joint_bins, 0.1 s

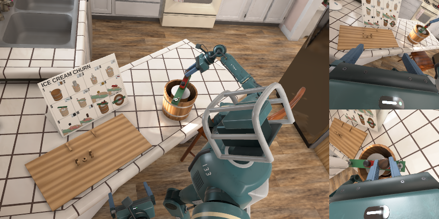R joints 110 127 -86 101 -69 82 -28, 257 -591 238, 62 22 -75, 12 -98 -18, 28. L joints 20 44 13 141 -87 84 1, 357 166 298, 44 -77 -45, -84 -53 9, 110. Torso joints 389. Base. Camera 283 520 1150, 3 -66 -75, -97 -21 15

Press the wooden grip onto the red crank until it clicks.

128 129 126 130 128 126 128 1 128 128 128 128 128 128 128 255 128 128 128 128
